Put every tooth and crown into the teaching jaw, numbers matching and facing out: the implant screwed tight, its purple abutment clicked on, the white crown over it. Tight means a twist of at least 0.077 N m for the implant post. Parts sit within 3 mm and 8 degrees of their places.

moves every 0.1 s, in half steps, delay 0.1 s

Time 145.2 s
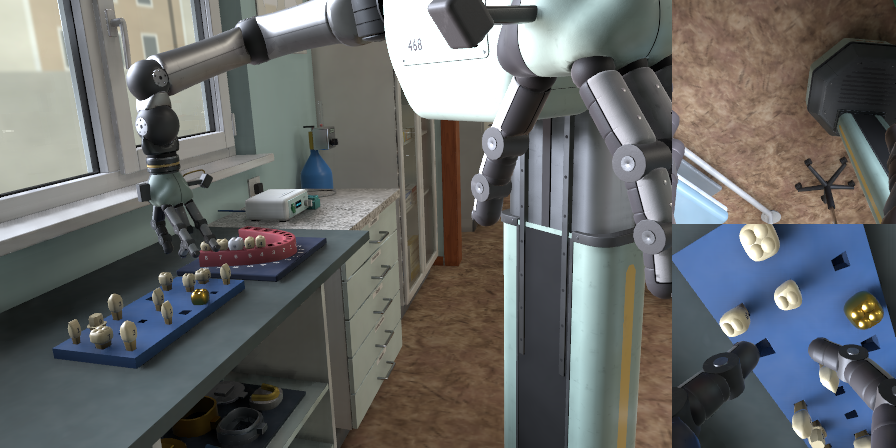C514 R415573514501600500577499436031t500475645i523600631m500523647r477602629e459477572 L533523333500600501457499590126t500576645i523426647m500426647r477426647e600417344

R435504413500462502500e440500407
R441508419500468502500e443488402
R449510434500476502500e459492416
R461514448500484502500e473504433
R476518469500490500500
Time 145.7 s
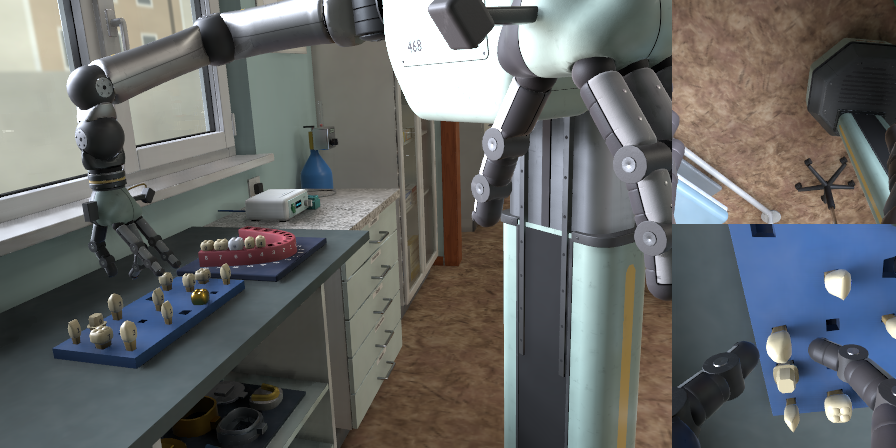C514 R399575493500600500593500463031t500475645i523600631m500523647r477602629e444477547 L533523333500600501457499590126t500576645i523426647m500426647r477426647e600417344

R488520485500494500500
R498512496
R500504500
hold
hold
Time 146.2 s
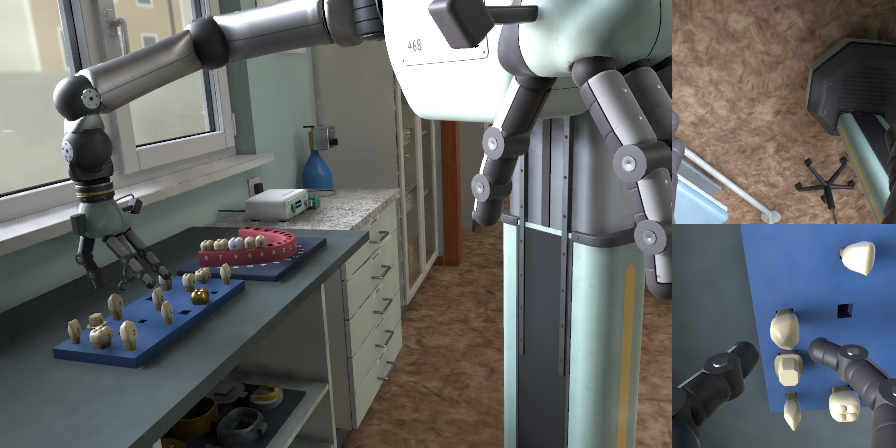C514 R396579490500600500594500466031t500475645i523600631m500523647r477602629e441479540 L533523333500600501457499590126t500576645i523426647m500426647r477426647e600417344

R504504500
R504512500
R502520500
R502524502498500502500
R502526502
R502524502
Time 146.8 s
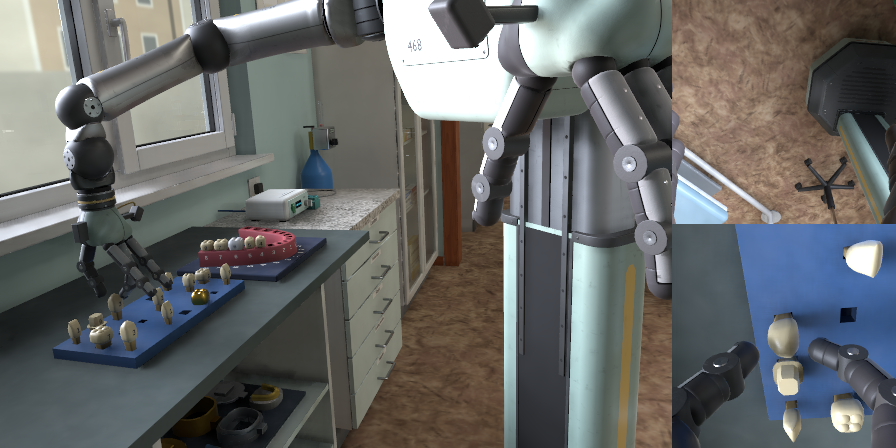C514 R396583489500600500594500466031t500475645i523600631m500523647r477602629e441481540 L533523333500600501457499590126t500576645i523426647m500426647r477426647e600417344

R502518502500500500500
R502512502
hold
hold
hold
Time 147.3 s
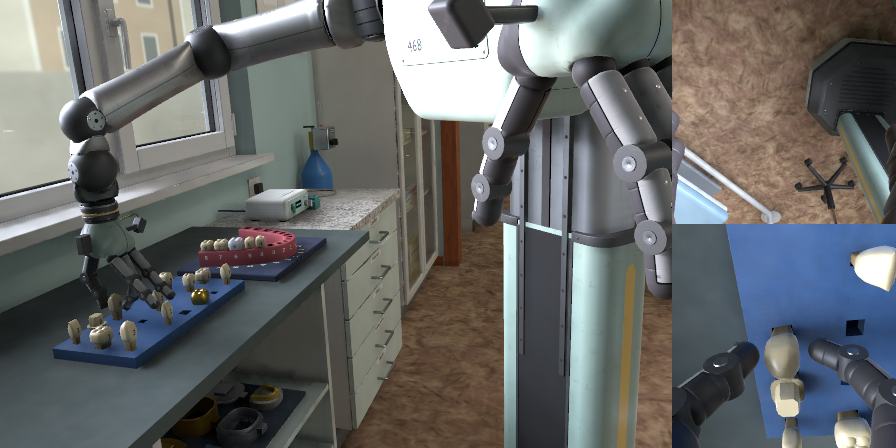C514 R396588489500600500594500466031t500475645i523600631m500523647r477602629e441483539 L533523333500600501457499590126t500576645i523426647m500426647r477426647e600417344

R500498502t500505500i500502498m500496500
Rt500506500m500494500
Rt500506500
Rt500502499m500498499
Rt500506498i500502498m500493497r500499501
Rt500509497i500499501m500488496r500496504
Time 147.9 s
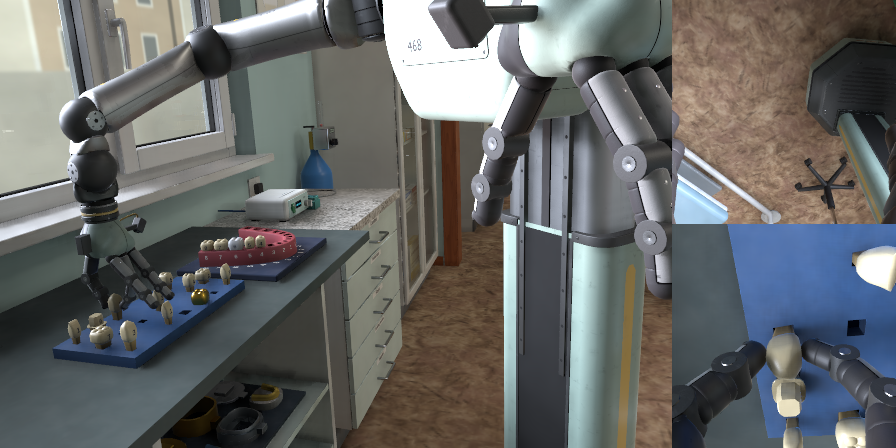C514 R396588489500600500594500466020t500480645i523599632m500518647r477602629e441483539 L533523333500600501457499590126t500576645i523426647m500426647r477426647e600417344

Rt500510497i500495504m500486496r500493506
Ri500494505r500493506
R502492500i500494505r500493505
R502480500t500508497i500495504r500493505
R502460502i500496503m500487495
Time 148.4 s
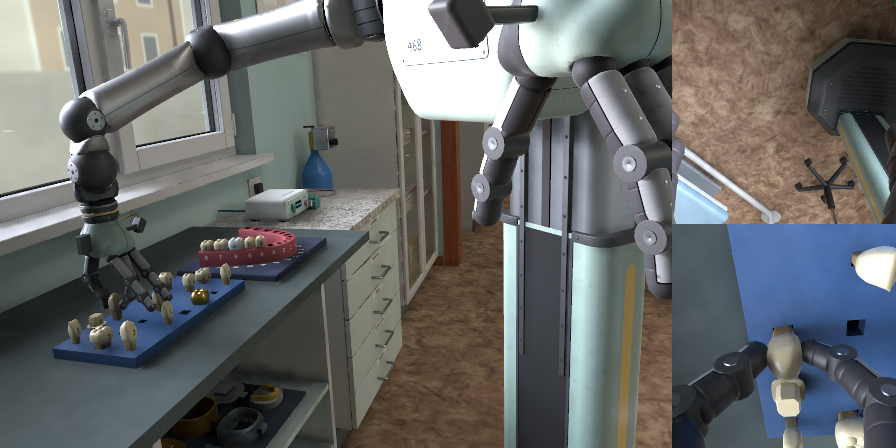C514 R396587489500600500594500466016t500482645i523594637m500516646r477595636e441483539 L533523333500600501457499590126t500576645i523426647m500426647r477426647e600417344

R502442504r500493504
R512428513500504500500e503462522
R528422531500512500500i500499501r500495503e511446543
R547430555500518500500r500494503e525440567
R566456578500524498500e539464590
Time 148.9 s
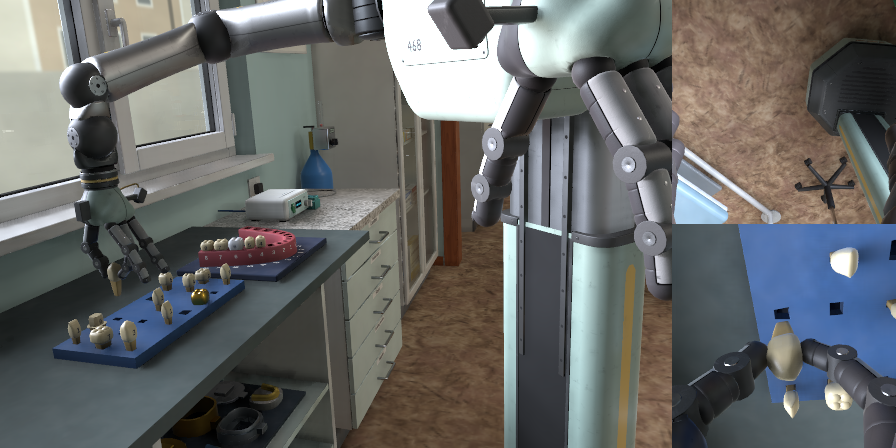C514 R399572492499600500593501462016t500482645i523589640m500516646r477586642e443474546 L533523333500600501457499590126t500576645i523426647m500426647r477426647e600417344

R578482593500528498500e555490598
R581494599500530498500r500496501
R581498597500532498500
R581500597500534498500
R580498595500536498500
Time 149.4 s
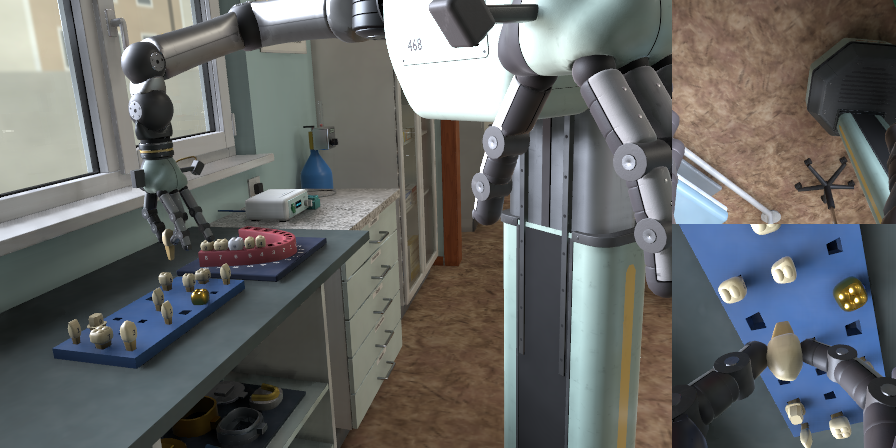C514 R418566516500600500580500440016t500482645i523589640m500516646r477578644e459470572 L533523333500600501457499590126t500576645i523426647m500426647r477426647e600417344

R582500595500536498500
R583500597500534498500
R581498597500532500500
R576500595500530500500
R570500592500526498500e608492541
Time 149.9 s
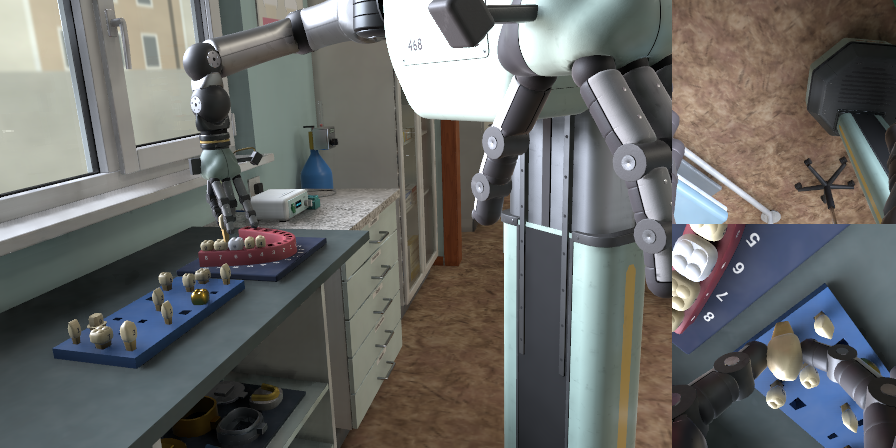C514 R440566542500600499556499417016t500482645i523589640m500516646r477578644e488473593 L533523333500600501457499590126t500576645i523426647m500426647r477426647e600417344

R559500581500520498500e590474527 Le498500500
R547500569500514500500e570462513
R536500548500510500500e549468508
R531500522
R523500505500502500500
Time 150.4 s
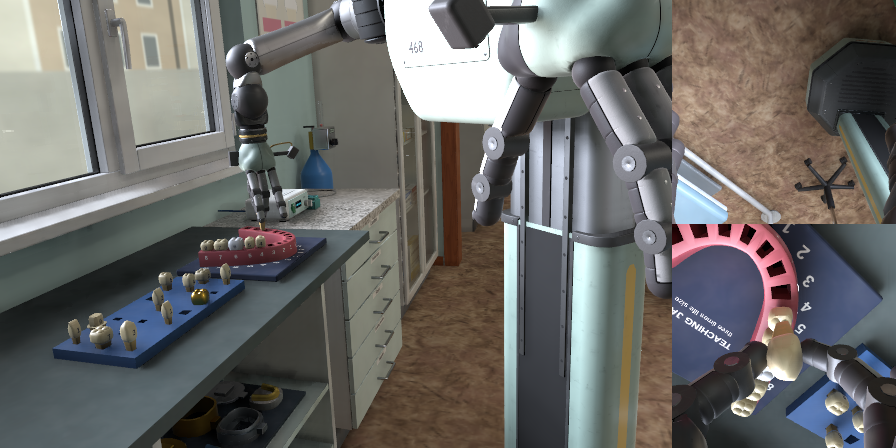C514 R454566562500600499541499409016t500482645i523589640m500516646r477578644e511467600 L533523333500600501457499590126t500576645i523426647m500426647r477426647e600417344

hold
hold
hold
hold
R502506502
R502512504500500502500
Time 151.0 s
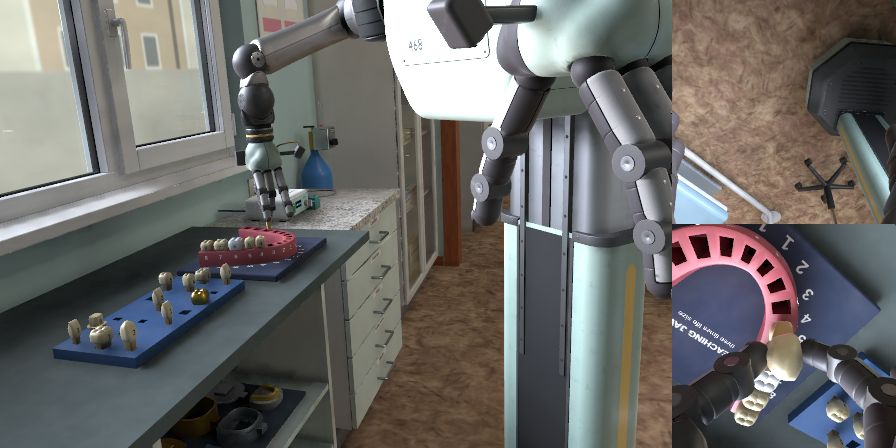C514 R457567562501600499540499408016t500482645i523589640m500516646r477578644e513466600 L533523333500600501457499590126t500576645i523426647m500426647r477426647e600417344

R502520504500500504500
R500526502501500506500
R502532502
R502534502
R502534500
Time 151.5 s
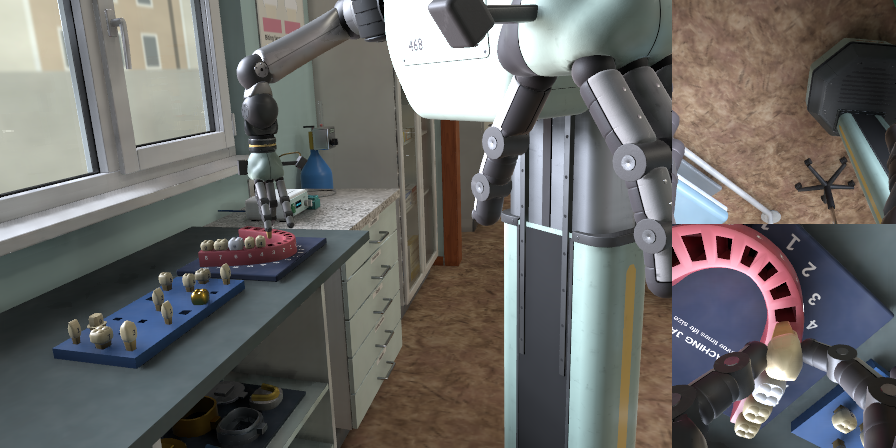C514 R457573563498600499540500408016t500482645i523589640m500516646r477578644e512466600 L533523333500600501457499590126t500576645i523426647m500426647r477426647e600417344

R502534500
R502530502
R502526502
R502518500
R502512500
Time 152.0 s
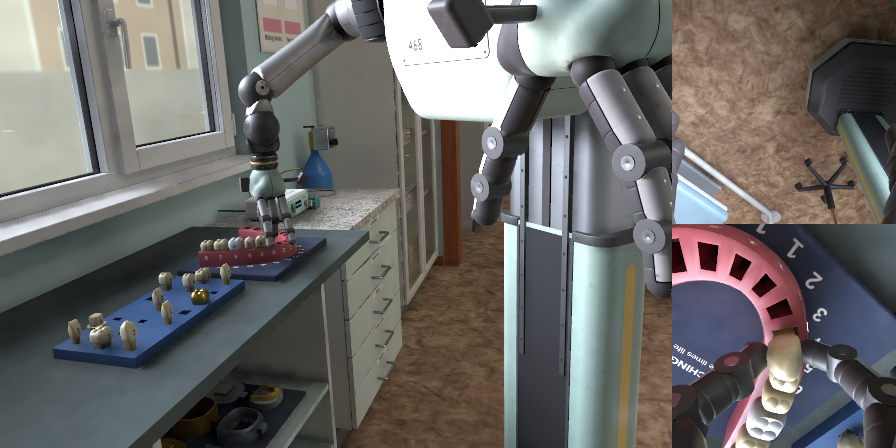C514 R457582563498600499540500408016t500482645i523589640m500516646r477578644e508467599 L533523333500600501457499590126t500576645i523426647m500426647r477426647e600417344

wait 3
Rt500506498m500490496
Rt500502499m500497499
Rt500499500m500500501
Rm500501500
R502498500t500499500
Rt500499500m500500499
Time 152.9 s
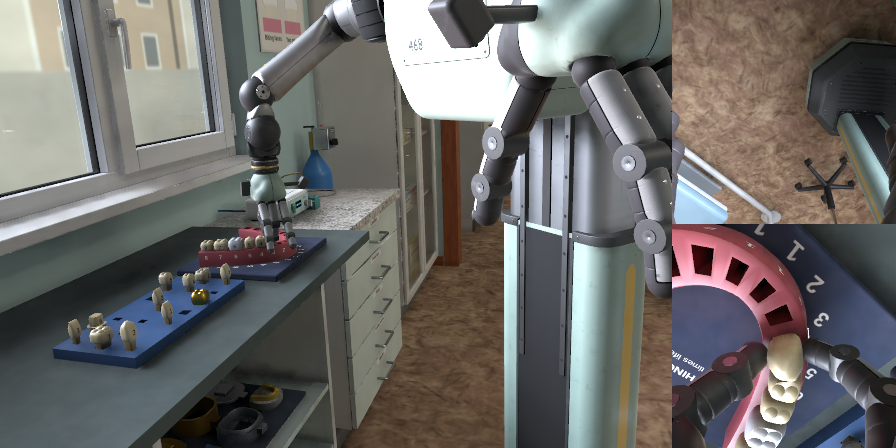C514 R457584563498600499540500408020t500481645i523589640m500519647r477578644e507468599 L533523333500600501457499590126t500576645i523426647m500426647r477426647e600417344

R502496500t500496500i500502499m500502500r500503499
R502492500t500495500m500504500
R502478500t500496500
R500466500t500498500i500505496m500502500r500509495e519500504
R489454493500494500500i500508494r500513492e512504502
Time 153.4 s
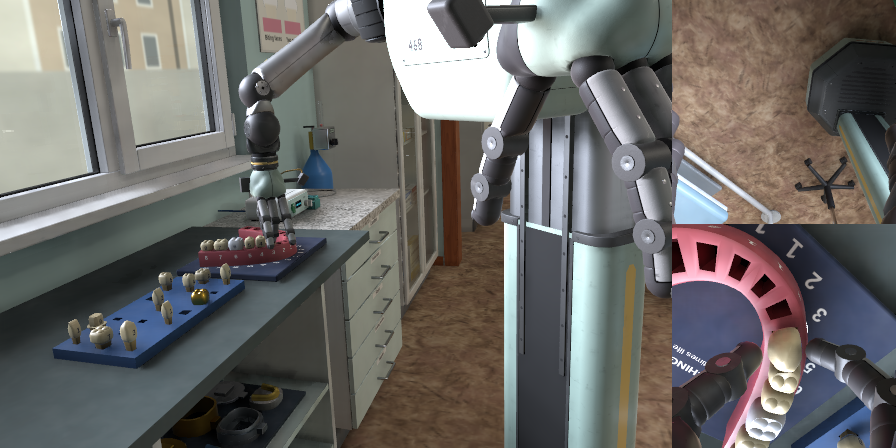C514 R457580563498600499540500408028t500477645i523590640m500522647r477581643e508467600 L533523333500600501457499590126t500576645i523426647m500426647r477426647e600417344

R475450481500484500500i500507495r500514492
R464462452500468498500r500511493
R454478425502454498500i500504497r500509494
R455492411502444498500i500504496r500507495
R460498408502440500500i500504496
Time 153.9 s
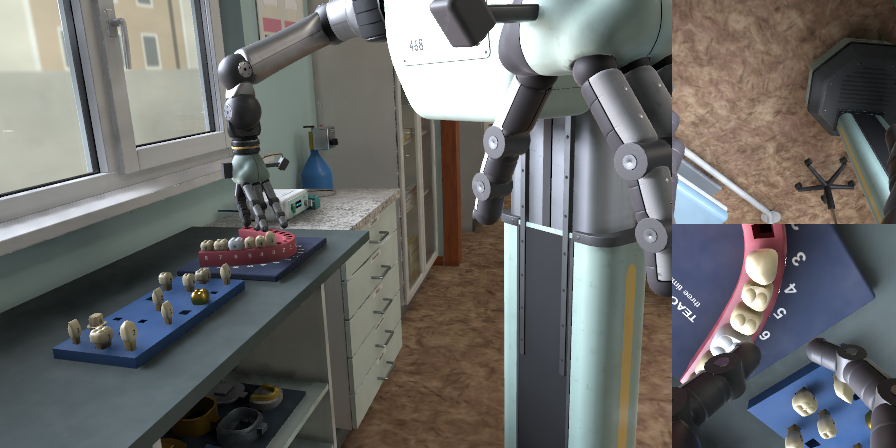C514 R448571551499600499563500423028t500476645i523597634m500522647r477599632e501469598 L533523333500600501457499590126t500576645i523426647m500426647r477426647e600417344

R469504409502444500500i500504496r500502498
R475510414502450500500i500502498
R477518430502460500500i500503498r500502498
R479526448500470500500r500503497
R486528471500482500500
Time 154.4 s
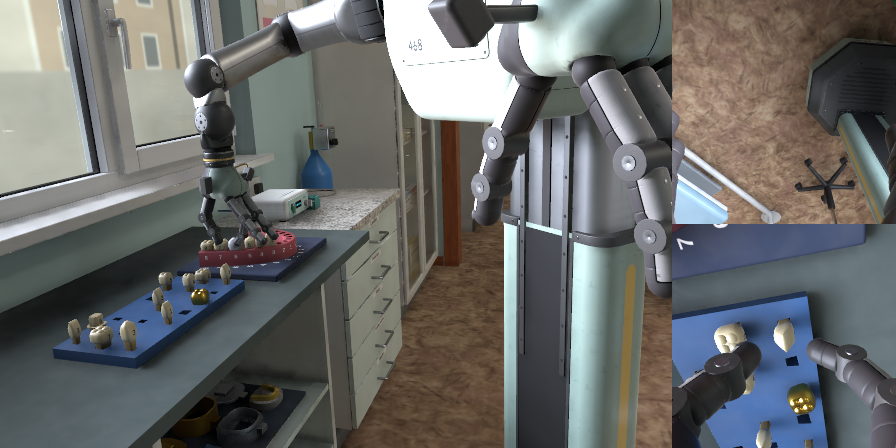C514 R440575529500600500591500459028t500476645i523596635m500522647r477600632e477474588 L533523333500600501457499590126t500576645i523426647m500426647r477426647e600417344

R495524489500490500500i500504497
R500512498i500504497r500504497
R502502500500498502500i500504496
Ri500503497r500502498
Ri500504497
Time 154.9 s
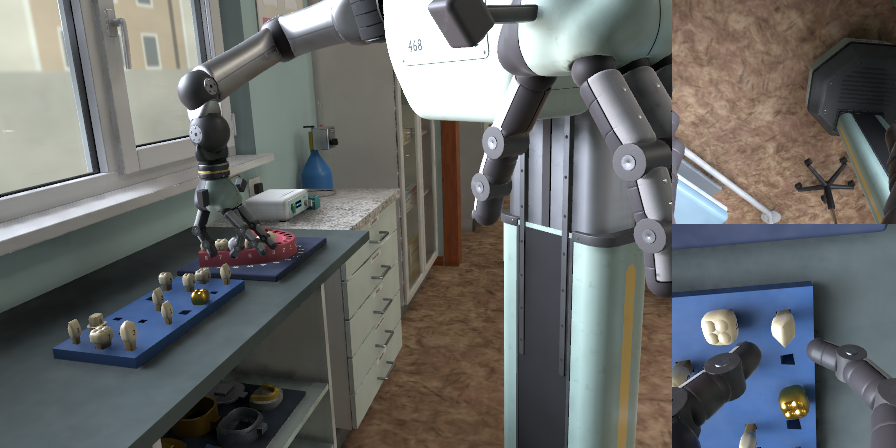C514 R438579527499600500594501466028t500476645i523599632m500522647r477603629e472477584 L533523333500600501457499590126t500576645i523426647m500426647r477426647e600417344

R502500500t500501500i500504497m500499500
R502506502t500503499i500502498m500495498r500499501
R502514502t500501500i500501499m500499500r500500499
R500522500i500501499r500500499
R500528500500500498500r500501499
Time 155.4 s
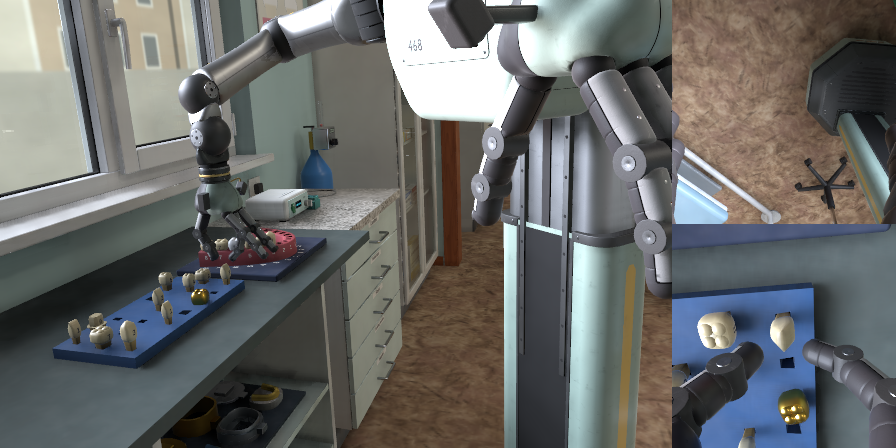C514 R438581526500600500594501466024t500478644i523601631m500520646r477602630e472477584 L533523333500600501457499590126t500576645i523426647m500426647r477426647e600417344

R500530502r500501500
R502528502r500500501
R502520500r500499501
R502512502
R502506500
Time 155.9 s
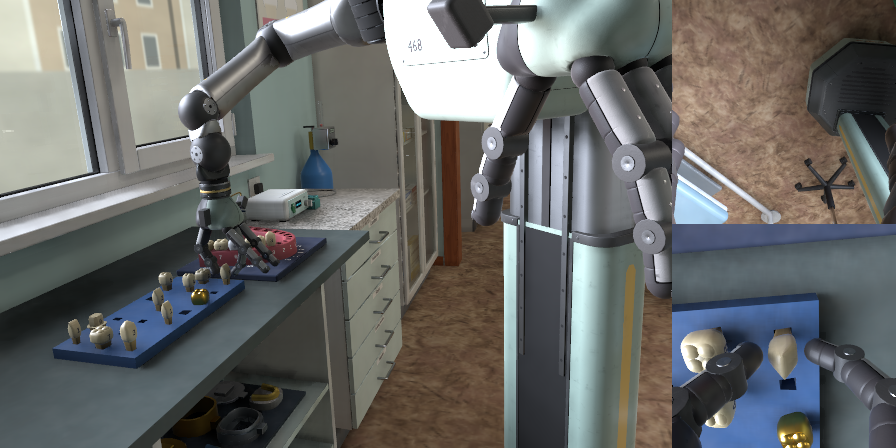C514 R438588527501600500594500466026t500477645i523601631m500521646r477602630e470479582 L533523333500600501457499590126t500576645i523426647m500426647r477426647e600417344

Rr500503498
hold
Rr500502498
Rt500501500m500499500
Rt500504500m500495500
hold
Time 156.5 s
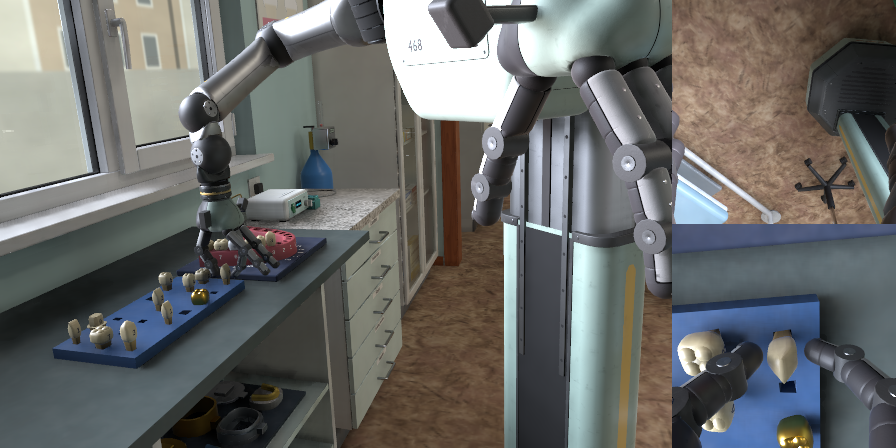C514 R438589526500600500594500466025t500477645i523601631m500521646r477603629e470480582 L533523333500600501457499590126t500576645i523426647m500426647r477426647e600417344

Rt500504500m500495500
Rt500504500m500496500
Rt500501500m500498500
Rt500504499i500500499m500494498r500498502
Rt500506497i500497503m500489495r500494505
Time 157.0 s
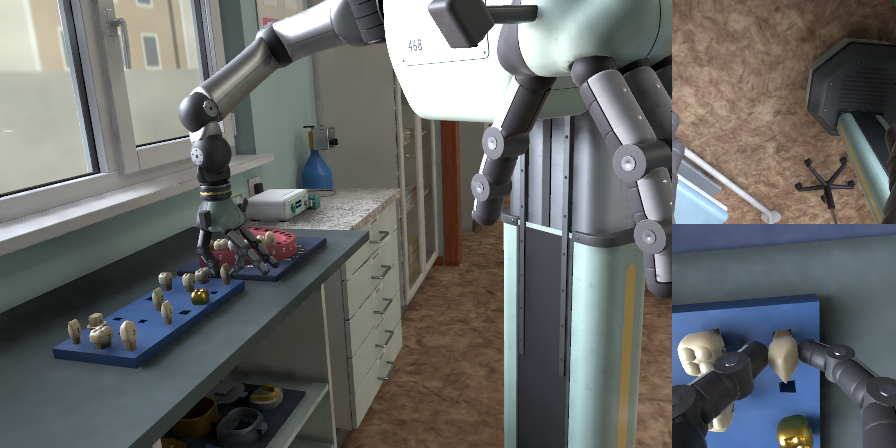C514 R438589526500600500594500466016t500482645i523601631m500516647r477603629e470480582 L533523333500600501457499590126t500576645i523426647m500426647r477426647e600417344

R502496502t500508497i500494505m500487495
R502486502t500508497i500493505r500494505
R502474500i500493505r500494505
R500456500i500494504r500493505
R502442504i500493504r500493505
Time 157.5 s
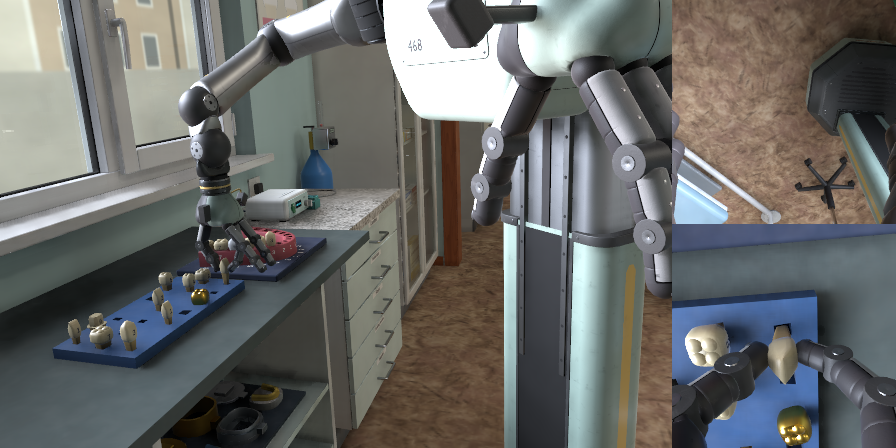C514 R438585526500600500594500466013t500483644i523592638m500514646r477595636e471479582 L533523333500600501457499590126t500576645i523426647m500426647r477426647e600417344

R510430515500508500500
R520426532500516500500i500494504r500495503
R528442563500524500500i500494503
R534464593500532498500
R540482608498536498500i500498501r500496502e601480548
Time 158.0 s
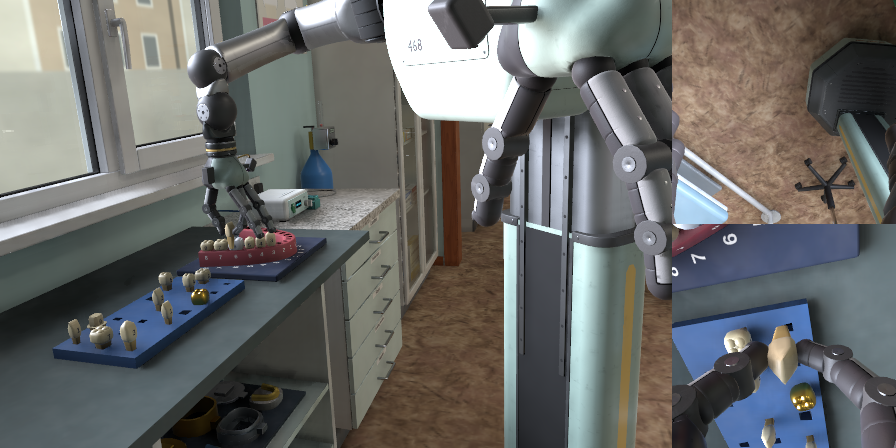C514 R443569537500600500588500453013t500483644i523583643m500514646r477586641e481473590 L533523333500600501457499590126t500576645i523426647m500426647r477426647e600417344

R543492605498536500500i500497501e603488537
R548498595500534498500e594490529
R548500579500528498500r500497502
R547502557500522500500
R549502536502516500500
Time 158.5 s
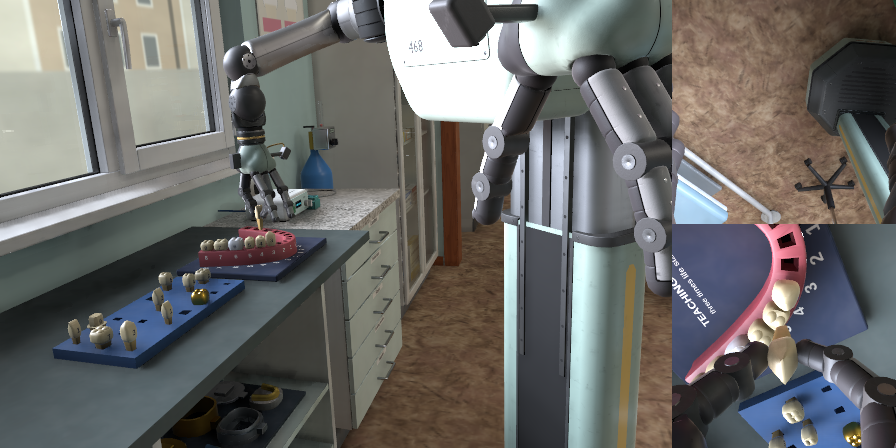C514 R454567562501600498570498429013t500483644i523578645m500514646r477582644e508468599 L533523334500600501457499590126t500576645i523426647m500426647r477426647e600417344

R541502519502510500500i500499500r500500499
R529500508
R517500504500502500500r500500499
Rr500497501
hold
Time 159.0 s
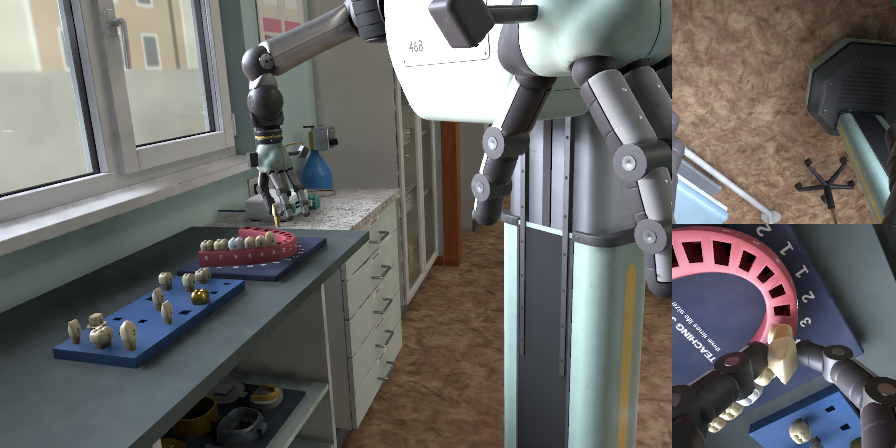C514 R462568565501600499565499424013t500483644i523577645m500514646r477581643e518465601 L533523333500600501457499590126t500576645i523426647m500426647r477426647e600417344

hold
R502506500
R502516502500500502500
R502526502
R502532500500500502500e490512499
R502538500
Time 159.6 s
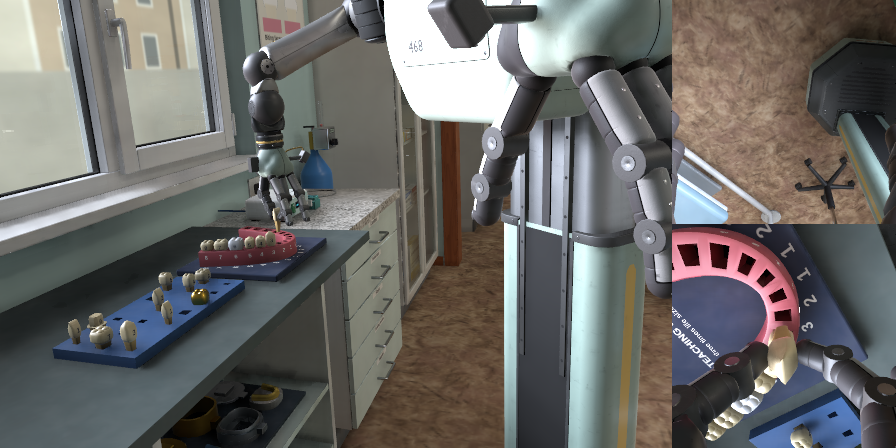C514 R462571566501600499565499424013t500483644i523577645m500514646r477578645e517466601 L533523333500600501457499590126t500576645i523426647m500426647r477426647e600417344

R500540500
R502536502
R502532500
R502524500
R502516500
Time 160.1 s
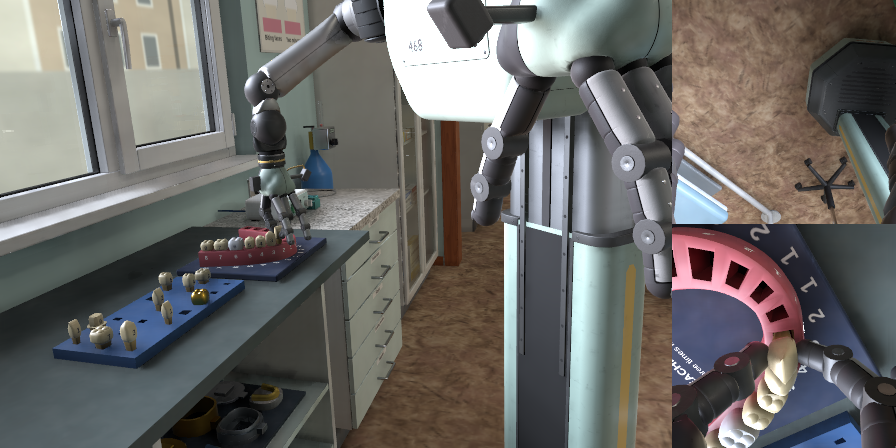C514 R462582565500600499565499424013t500483644i523577645m500514646r477578645e512468600 L533523333500600501457499590126t500576645i523426647m500426647r477426647e600417344

R502508502
hold
hold
hold
R502498500t500506498m500492497
Rt500502499m500497499
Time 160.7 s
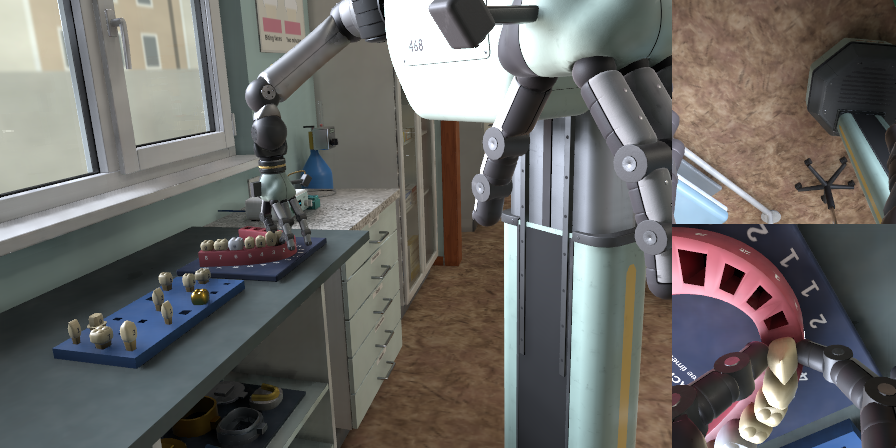C514 R462584565500600499565499424013t500483644i523577645m500514646r477578645e511468600 L533523333500600501457499590126t500576645i523426647m500426647r477426647e600417344

Rt500499500m500501500
hold
Rt500499500
R502498500t500499500m500501500
R502496500t500496500i500503499m500504500r500503499
R502490502t500495500m500505500
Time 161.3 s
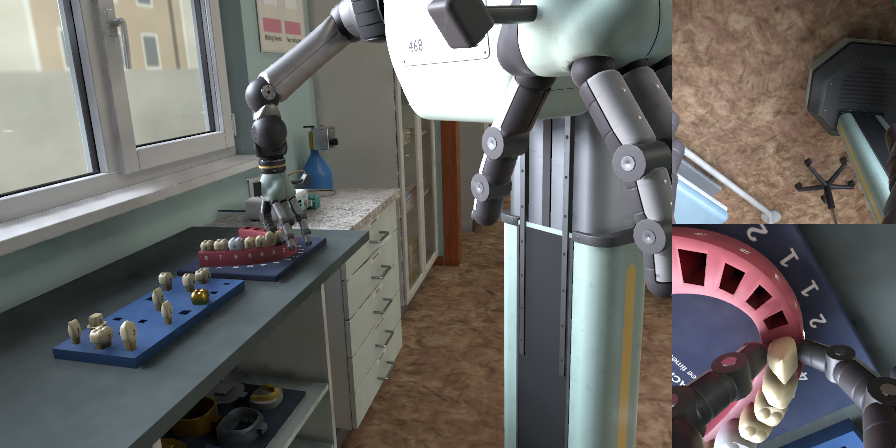C514 R462584565500600499565499424017t500481644i523577645m500516646r477578645e511468600 L533523333500600501457499590126t500576645i523426647m500426647r477426647e600417344

R502478502t500497500i500508496r500507496
R500466500i500515492m500503500r500513492
R488456500500498500500i500516490r500515490e508500501
R473450491500496500500i500514490r500515490e494506499
R455462463500494500500i500509493r500510493e459510495
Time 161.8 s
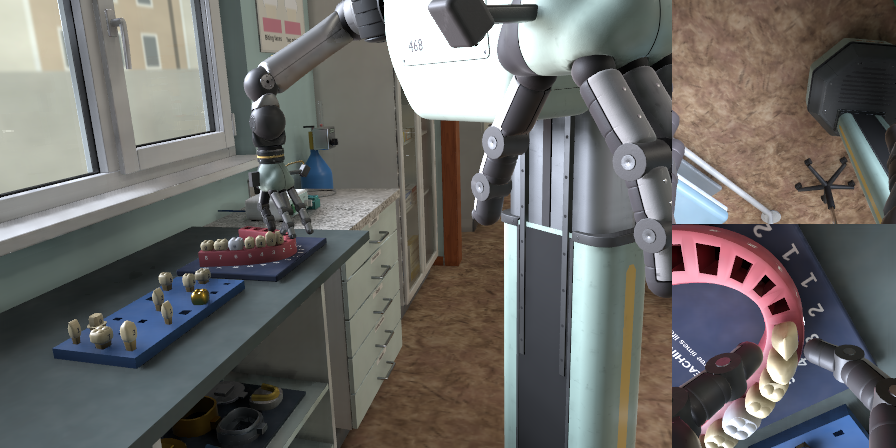C514 R461577565500600499566500425026t500477644i523592638m500521646r477591638e514467600 L533523333500600501457499590126t500576645i523426647m500426647r477426647e600417344

R443478433500490500500i500507495e422516486
R440488409500484500500r500503497
R447494398502482500500m500501500
R458498390502482500500
R466498385500480500500i500501499
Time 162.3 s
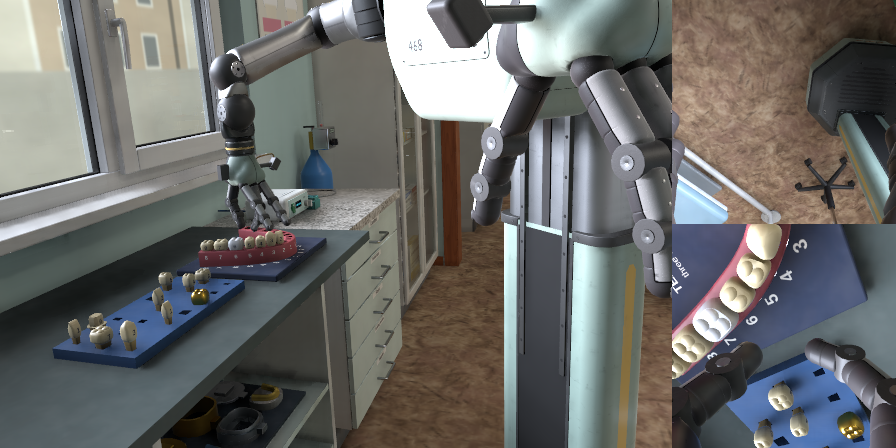C514 R446571547500600500574500432026t500477644i523602630m500521646r477601630e494471596 L533523333500600501457499590126t500576645i523426647m500426647r477426647e600417344

R475498384500478500500
R479498384498478500500i500502498r500501500
R472498387498480500500
R460498390500480500500e407508415
R454500393500480500500
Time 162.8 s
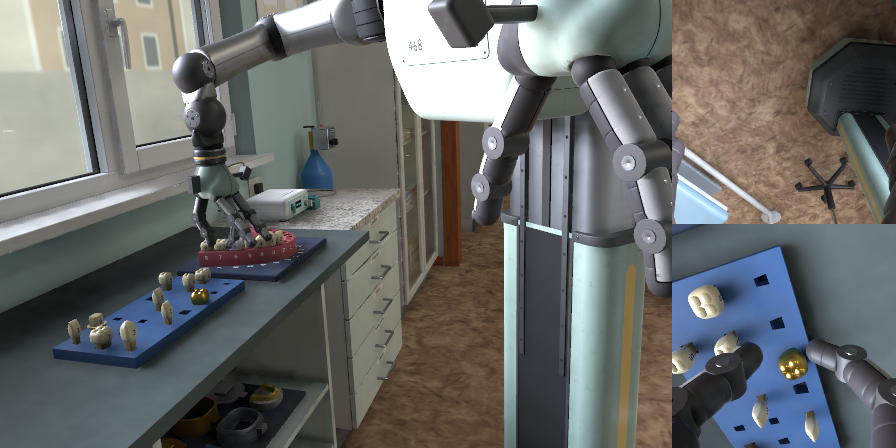C514 R438571516500600499585500448027t500477644i523601631m500522646r477603628e466476579 L533523333500600501457499590126t500576645i523426647m500426647r477426647e600417344

R450502393500480500500e421494403
R456508403500484500500e434496403
R459510414500488502500e449502412
R469518429498490502500
R477524446498492502500
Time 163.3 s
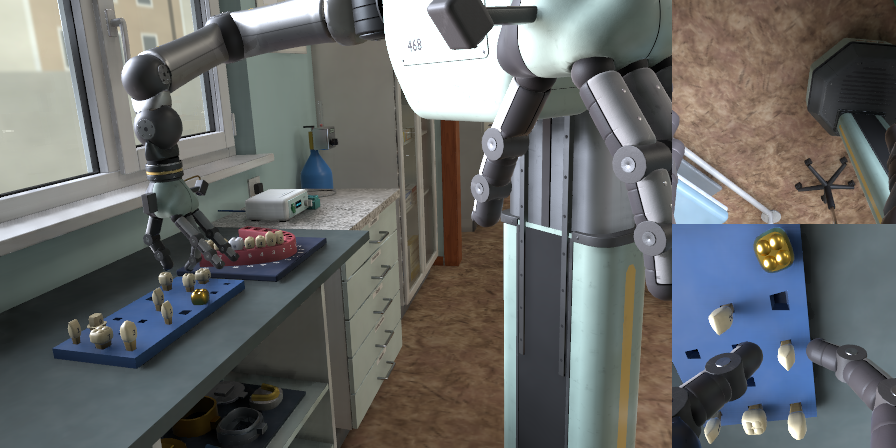C514 R425573489501600500593500462027t500477644i523601631m500522646r477603629e447476554 L533523333500600501457499590126t500576645i523426647m500426647r477426647e600417344

R486526471
R494522487500498500500
R500512496
hold
hold
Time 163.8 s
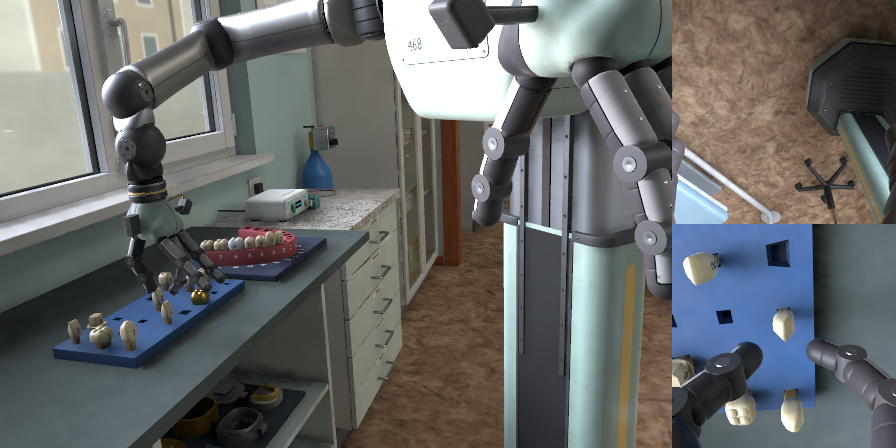C514 R422579480500600500594500466027t500477644i523601631m500522646r477603629e443479544 L533523333500600501457499590126t500576645i523426647m500426647r477426647e600417344

hold
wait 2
R500500502
R500500504
hold
hold
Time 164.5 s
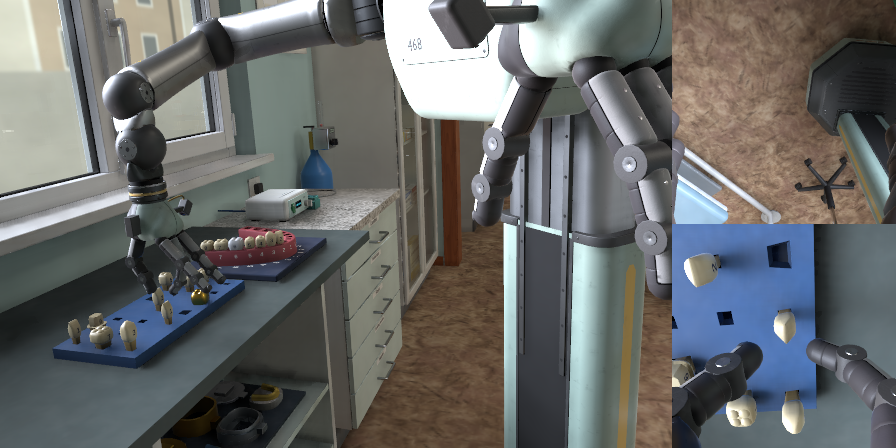C514 R421579480500600500594500466027t500477644i523601631m500522646r477603629e443480545 L533523333500600501457499590126t500576645i523426647m500426647r477426647e600417344

hold
R502506502i500502498m500499500
R504514501t500503499i500501499m500494498r500499501
R504522501t500500501i500502498m500499500r500499500
R502528502t500501500i500502498m500498500
R500530502t500504499i500501499m500495499r500498501
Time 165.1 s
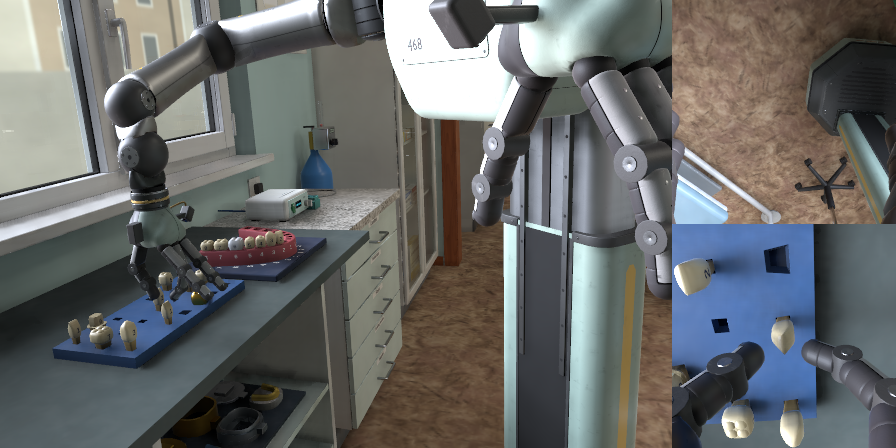C514 R422583481500600500594500466023t500478645i523600632m500519646r477601631e443481544 L533523333500600501457499590126t500576645i523426647m500426647r477426647e600417344

R502528502t500500501i500504497m500501501r500502498
R502520500t500499501r500502498
R502512500t500498501i500503497r500502498
R502506502i500501499r500502498
hold
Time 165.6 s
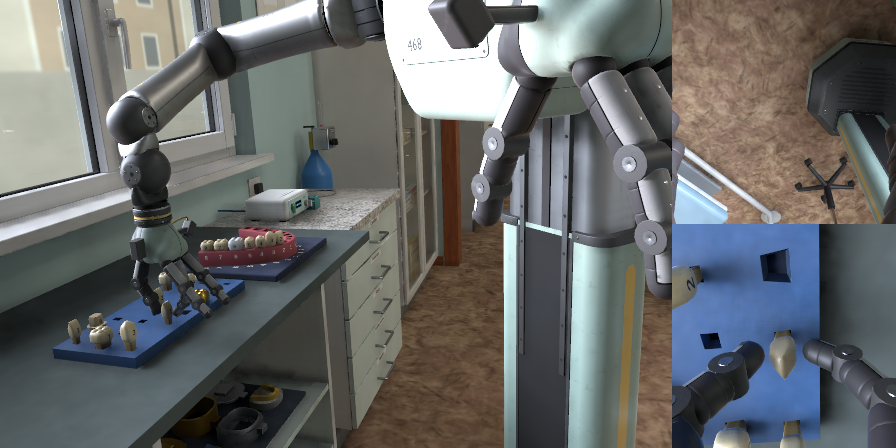C514 R422589481500600500594500466024t500478645i523603629m500520647r477596635e443484543 L533523333500600501457499590126t500576645i523426647m500426647r477426647e600417344

R500498502
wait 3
Rt500504500m500496500r500507494
Rt500506500m500495500
Rm500495500
Rt500502499m500498499
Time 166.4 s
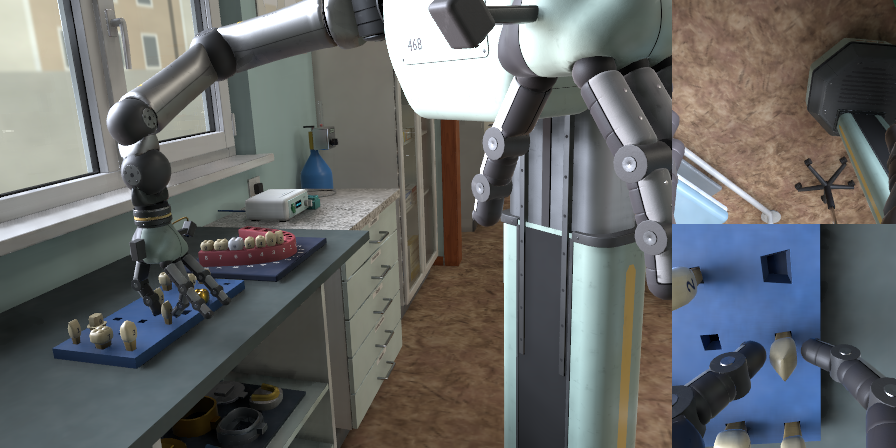C514 R422589481500600500594500466019t500480645i523603629m500518647r477598633e443484543 L533523333500600501457499590126t500576645i523426647m500426647r477426647e600417344

Rt500505498i500498502m500493497r500502498
Rt500508497i500494505m500488496r500498501
Rt500509497m500487495r500495504
Ri500494505m500488496r500494505
R502492500i500494505r500496503
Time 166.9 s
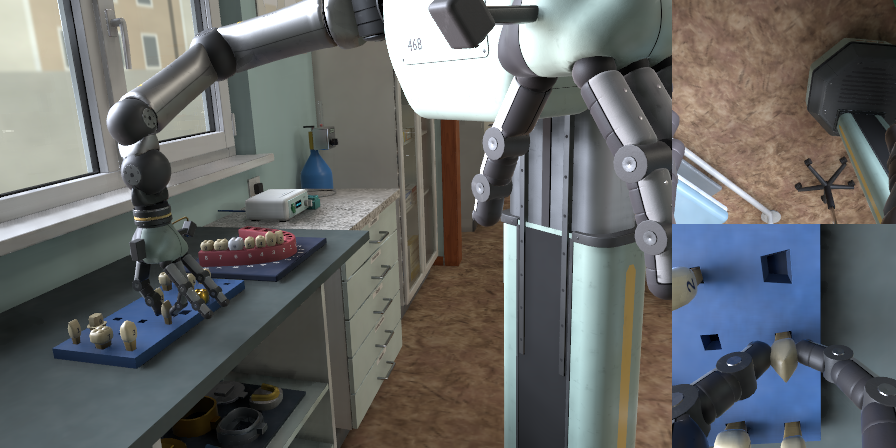C514 R422589481500600500594500466012t500484644i523598633m500514646r477595635e443484543 L533523333500600501457499590126t500576645i523426647m500426647r477426647e600417344

R502480500i500494505r500497502
R500464502i500493505
R502448502r500498501
R507432511r500497502e502462518
R516422528i500498501r500496502e511448537
